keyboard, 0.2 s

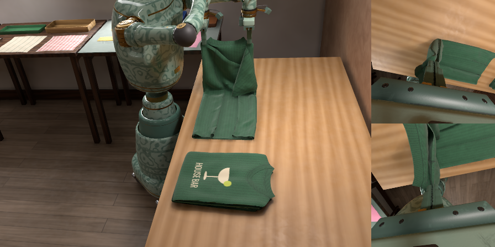R 20 708 1735, 0 100 3, -16 3 -99, 2. L 230 708 1700, 0 100 3, -16 3 -99, 2. Base. Camera 993, -5 56 83, 100 10 0

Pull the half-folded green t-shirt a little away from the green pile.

R> a1 s8 x2 L> a1 f1 s8 x2
